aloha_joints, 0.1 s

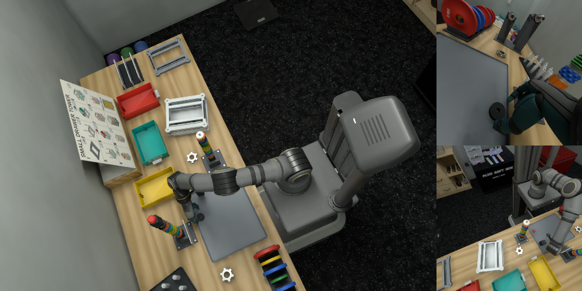R joints 2 64 -29 81 70 73 -124, 486 -57 780, -19 9 -98, 40 91 0, 28, tips 13 11 104, 12 68 106, 6 36 62. Torso joints 556. Base. Camera 290 330 2268, -1 -40 -92, -91 38 -16
[0.026, 1.123, -0.510, 1.417, 1.228, 1.274, -2.166, 0.35, 0.013, 0.011, 0.104, 0.012, 0.068, 0.106, 0.006, 0.036, 0.062, 0.556, 0.000, 0.000, 0.000]

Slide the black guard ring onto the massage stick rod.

[0.021, 1.129, -0.503, 1.427, 1.236, 1.260, -2.174, 0.35, 0.013, 0.011, 0.104, 0.012, 0.068, 0.106, 0.006, 0.037, 0.062, 0.556, 0.000, 0.000, 0.000]
